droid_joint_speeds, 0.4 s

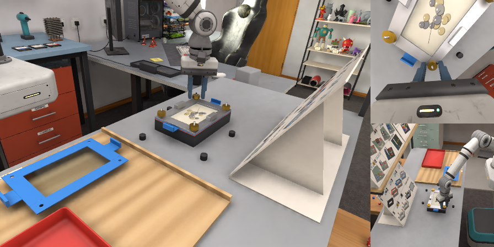R joints -45 52 77 0 50 99, 522 455 61, 0 0 -100, -81 -59 0, 32. Torso joints 569. Base. Camera 881 -238 369, -44 77 -47, 85 52 6

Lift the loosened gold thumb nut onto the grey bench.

[0.00, 0.00, 0.00, 0.00, 0.01, 0.04, 0.88, 0.000, 0.000, 0.000, 0.000]
